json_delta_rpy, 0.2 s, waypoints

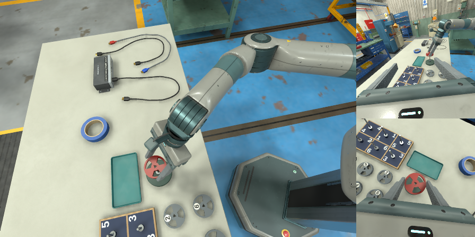R 668 257 125, 28 38 -88, 81 -58 0, 74. L 410 551 303, 84 -47 -28, -50 -87 -3, 128. Camera 530 339 710, 21 -41 -89, -91 -41 -3

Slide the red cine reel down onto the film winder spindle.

{"right": {"position": {"x": 0.4, "y": 0.2, "z": -4.0}, "rotation": {"roll": -0.2, "pitch": 0.1, "yaw": 0.1}, "grip": 0.45}, "left": {"position": {"x": -0.1, "y": 0.1, "z": 0.0}, "rotation": {"roll": 0.0, "pitch": -0.1, "yaw": 0.0}}}
